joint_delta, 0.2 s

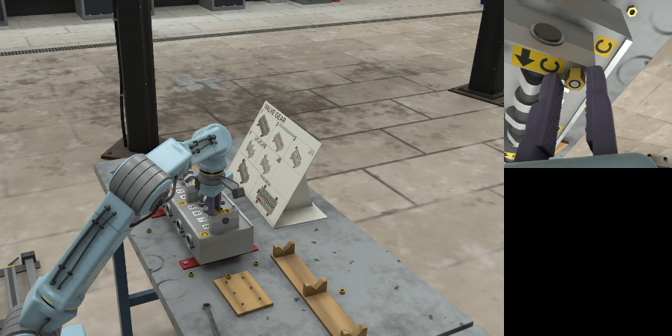R joints 15 35 60 85 -58 93 -109, 543 188 182, -1 0 -100, -80 -61 1, 20. Torso joints 439. Base. Camera 83 -1005 922, 39 81 -43, 90 -43 1

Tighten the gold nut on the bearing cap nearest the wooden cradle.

R502510512494483511382500 B500500500
